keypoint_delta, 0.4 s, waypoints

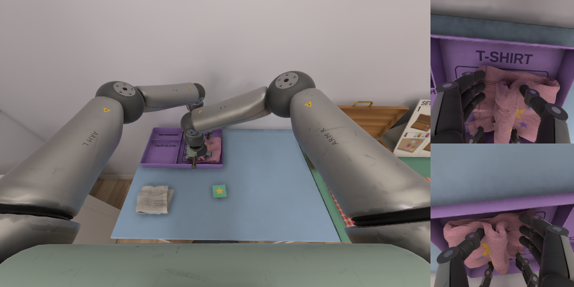R -85 629 407, -4 97 25, -100 -4 2, 61, tips 0 -40 145, 23 38 146, 0 38 147, -23 38 146. L -82 628 537, 4 100 3, 100 -4 -1, 61, tips 0 40 145, 23 -38 147, 0 -38 147, -23 -38 146. Base. Head 0 52. Camera 1450, 0 79 62, 100 0 0

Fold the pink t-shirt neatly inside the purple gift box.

R496501499494500502503499502t500501500i500500500m500500500r500500500 L495499501505501499496501499t500500500i500500500m500500500r500500500 B500499500 E496500
